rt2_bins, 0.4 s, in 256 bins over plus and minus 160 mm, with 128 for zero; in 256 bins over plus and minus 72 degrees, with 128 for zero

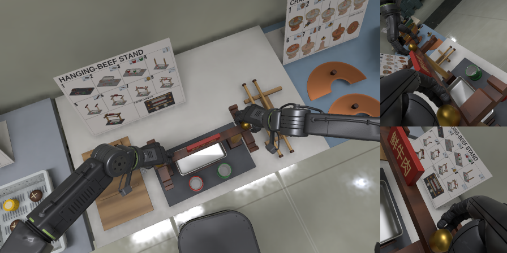R 511 -139 261, -2 -2 -100, 78 63 -3, 37, tips 13 15 104, 20 64 105, 6 64 106, -8 34 55, -18 33 50. L 464 158 263, 0 0 -100, -7 100 0, 40, tips 12 -13 104, 20 -65 105, 5 -66 105, -8 -33 56, -18 -33 50. Base. Camera 329 95 1047, 27 -7 -96, -25 -97 0

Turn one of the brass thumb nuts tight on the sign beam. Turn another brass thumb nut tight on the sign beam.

0 129 129 129 129 127 190 139 128 128 128 128 128 128 128 128 128 128 128 128 128 128 128 128 128 128 128 128 128 128 128 128 128 128 128 128 128 128 128 128 128 128 128 128 128 128 128 128
